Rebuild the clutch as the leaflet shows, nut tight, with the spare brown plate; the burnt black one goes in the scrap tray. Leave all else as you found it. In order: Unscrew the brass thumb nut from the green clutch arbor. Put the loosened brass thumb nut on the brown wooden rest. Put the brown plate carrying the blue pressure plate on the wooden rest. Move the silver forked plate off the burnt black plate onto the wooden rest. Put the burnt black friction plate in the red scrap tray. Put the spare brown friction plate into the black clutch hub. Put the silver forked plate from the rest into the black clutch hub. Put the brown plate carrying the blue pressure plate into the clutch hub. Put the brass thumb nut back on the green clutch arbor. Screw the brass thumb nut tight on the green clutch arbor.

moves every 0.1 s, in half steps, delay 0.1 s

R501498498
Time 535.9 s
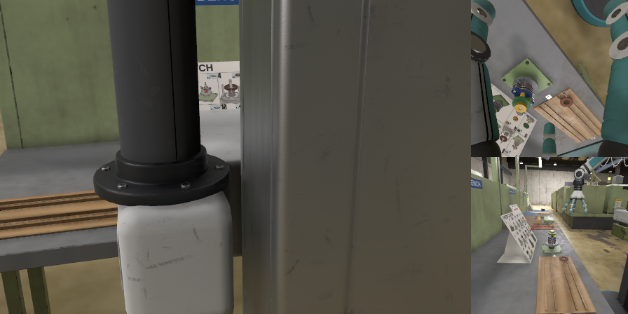C518 R535534466500600500403500477158t500410647i585472647m553573647r447573647l415472647e530414382

B502497500
B507489500
B513478500
B519468500
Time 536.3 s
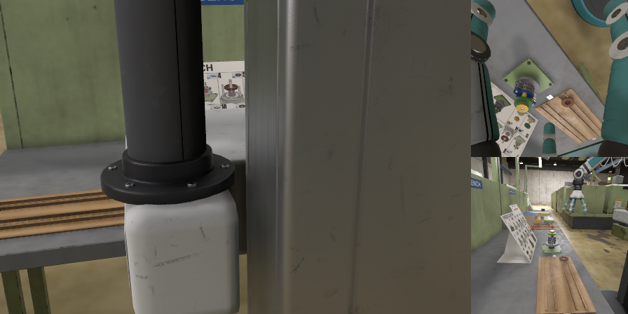C518 R537533468500600500403501477158t500410647i585472647m553573647r447573647l415472647e531414383

B524459501
B528452501
R502500501 B531447501
B532446500
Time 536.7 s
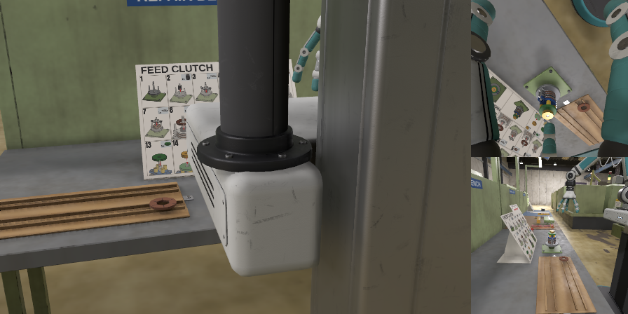C518 R554534483500600500403500477158t500410647i585472647m553573647r447573647l415472647e545414397

B532446500
B531449501
B528453501
B523460500
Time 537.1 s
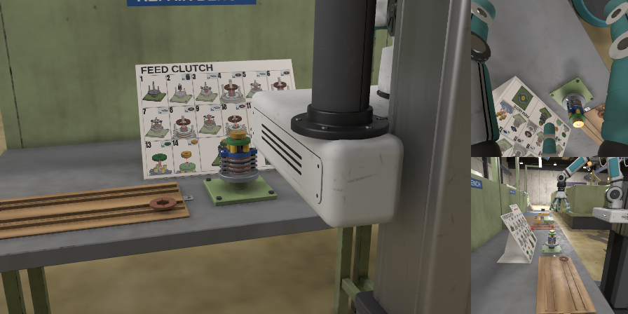C518 R573534502500600500403500477158t500410647i585472647m553573647r447573647l415472647e565414416

B518469500
B513479500
B506490500
hold
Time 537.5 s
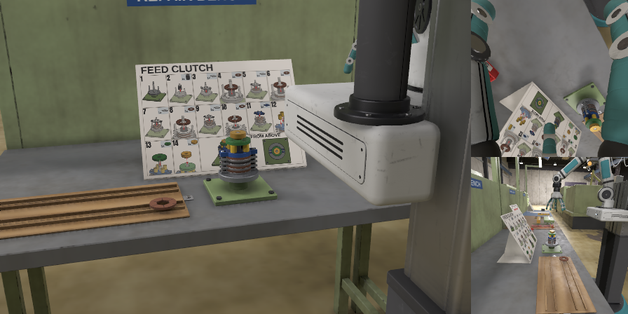C518 R583534512500600500403500477158t500410647i585472647m553573647r447573647l415472647e577414427

hold
hold
hold
hold
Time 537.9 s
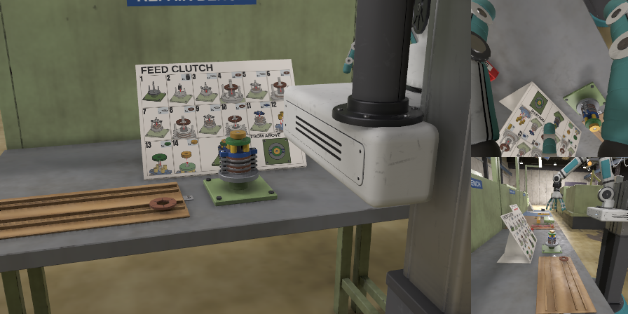C518 R583534511500600500403500477158t500410647i585472647m553573647r447573647l415472647e577414427

hold
hold
R486500497500520500500t500501500i499500500l501500500
R471502497500540500500t500504500i496501500m497497500r502497500l504501500
